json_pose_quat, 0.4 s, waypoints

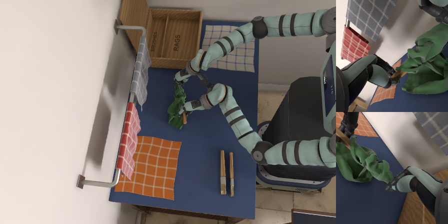R 652 -102 70, 0 0 -100, 98 18 0, 0, tips 11 48 102, 17 34 102, 0 48 108. L 628 51 80, 39 22 -89, -84 -32 -45, 8, tips 12 -28 104, 16 -47 105, 3 -50 104. Base. Camera 519 560 1364, 13 -37 -92, -99 -12 -9
{"right": {"position": [0.652, -0.102, 0.070], "rotation": [0.000, -0.642, -0.767, 0.000], "gripper": 0.000, "thumb": [0.011, 0.048, 0.102], "index": [0.017, 0.034, 0.102], "middle": [0.000, 0.048, 0.108]}, "left": {"position": [0.628, 0.051, 0.080], "rotation": [0.209, -0.804, 0.546, -0.103], "gripper": 0.008, "thumb": [0.012, -0.028, 0.104], "index": [0.016, -0.047, 0.105], "middle": [0.003, -0.050, 0.104]}, "base": [0.000, 0.000, 0.000]}

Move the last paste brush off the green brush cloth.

{"right": {"position": [0.652, -0.103, 0.070], "rotation": [0.000, -0.643, -0.766, 0.001], "thumb": [0.016, 0.070, 0.088], "index": [0.015, 0.021, 0.094], "middle": [0.004, 0.030, 0.099]}, "left": {"position": [0.627, 0.058, 0.080], "rotation": [0.210, -0.805, 0.546, -0.102], "gripper": 0.000, "thumb": [0.016, -0.058, 0.091], "index": [0.017, -0.028, 0.096], "middle": [0.004, -0.041, 0.101]}}
